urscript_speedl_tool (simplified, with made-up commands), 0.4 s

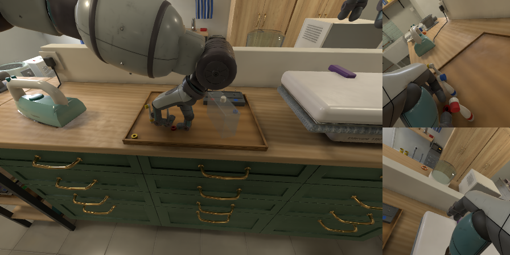R 349 24 384, 0 100 0, 31 0 95, 119, tips 21 -14 152, 30 130 154, 6 130 155. L -60 326 382, -2 100 0, 97 2 -24, 12, tips 24 -35 133, 26 -81 135, 8 -54 93. Camera 345, 0 65 76, 100 0 0

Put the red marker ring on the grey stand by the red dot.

right: speedl(in_tool([0.000, 0.000, 0.000, 0.00, 0.00, 0.00]), a=5)
right: rq_move(0)
right: set_thumb([0.000, 0.000, 0.000])
right: set_index([0.000, 0.000, 0.000])
right: set_middle([0.000, 0.000, 0.000])
left: speedl(in_tool([-0.001, 0.000, 0.025, 0.00, 0.00, 0.00]), a=5)
left: rq_move(230)
left: set_thumb([0.000, 0.000, 0.000])
left: set_index([0.000, 0.000, 0.000])
left: set_middle([0.000, 0.000, 0.000])
